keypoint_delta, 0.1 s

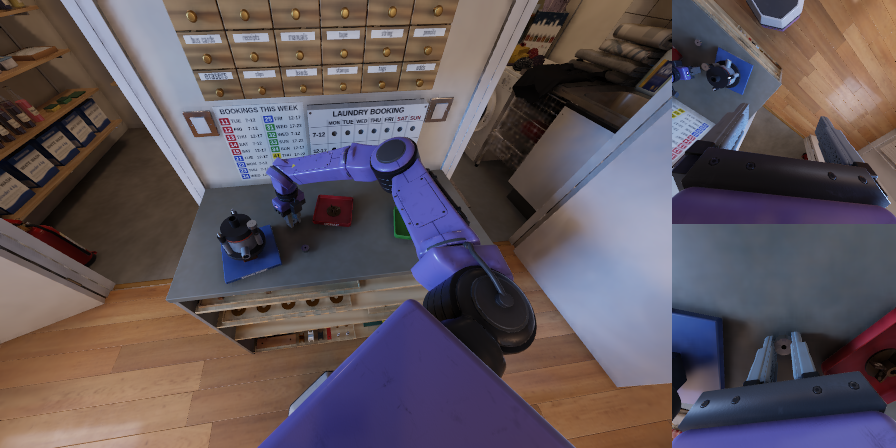R -152 613 521, 0 100 -1, 70 0 72, 23. L -445 145 189, 0 100 0, -77 0 -64, 94. Base. Head -40 50. Camera 629, 0 77 64, 100 0 0

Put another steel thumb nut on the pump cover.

R500494500516500517484500484 L500500500 B500500500 E500500
